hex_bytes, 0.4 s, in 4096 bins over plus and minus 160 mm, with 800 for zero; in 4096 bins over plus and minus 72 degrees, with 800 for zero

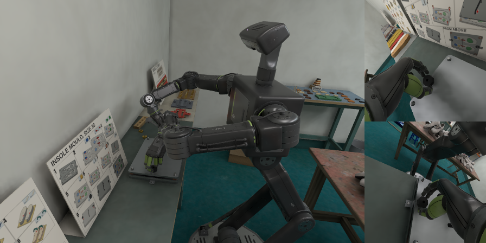R -60 627 1099, 1 100 0, 92 0 -39, 34, tips 15 22 125, 23 70 126, 6 71 125, -10 40 66, -22 39 59. L -95 626 823, -1 100 0, 46 1 89, 35, tips 15 -21 124, 24 -71 125, 7 -71 126, -10 -40 66, -21 -39 59. Base. Camera 699, 2 44 90, 100 -5 0

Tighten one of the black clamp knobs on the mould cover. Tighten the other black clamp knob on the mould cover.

7FF800856800800800DC58048357F67FD7D27F68007E37F68008008008008008007F6800854800800800D978027E6802801823801800828801800800800800800800800800800
